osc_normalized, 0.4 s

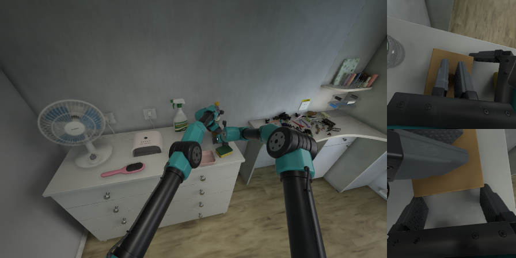R 850 -48 22, 57 22 -79, 36 -93 -1, 87. L 903 -33 68, 28 -61 -75, -91 -41 0, 13. Camera 56 14 715, 78 12 -61, 16 -99 0

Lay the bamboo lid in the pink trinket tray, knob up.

[0.000, 0.000, 0.000, 0.000, 0.000, 0.000, -0.74, -0.002, 0.090, 0.140, 0.000, 0.000, 0.000, 1.00]
